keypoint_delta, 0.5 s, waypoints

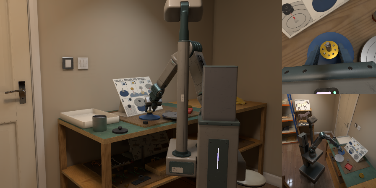R 62 347 1802, -20 71 67, 96 1 28, 47. Base. Camera 419, 0 13 99, 100 0 0

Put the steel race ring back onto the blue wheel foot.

R500500500483499496516499505 B500500500
